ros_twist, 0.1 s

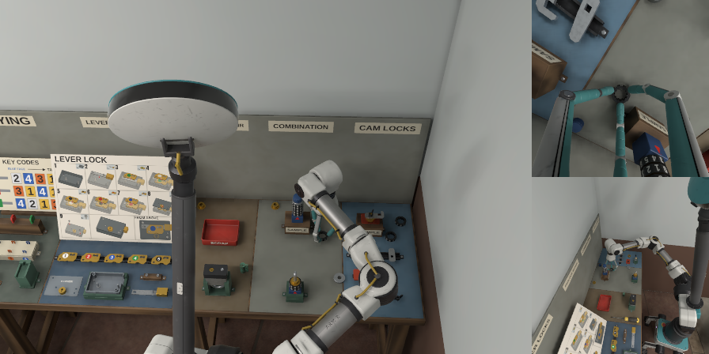R 729 -251 18, 1 0 -100, -26 96 0, 31, tips 0 -21 200, 20 11 200, -19 11 200. Base. Camera -489 -403 1668, 64 18 -74, 23 -97 -3

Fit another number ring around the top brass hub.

twist: {linear: {x: -0.004, y: 0.000, z: -0.008}, angular: {x: 0.00, y: 0.00, z: 0.00}}
gripper: {position: 0.014}
thumb: {thumb_x: 0.000, thumb_y: 0.036, thumb_z: -0.010}
index: {index_x: -0.046, index_y: -0.020, index_z: -0.011}
middle: {middle_x: 0.057, middle_y: -0.035, middle_z: -0.028}
cmd_vel: {linear: {x: 0.000, y: 0.000}, angular: {z: 0.00}}
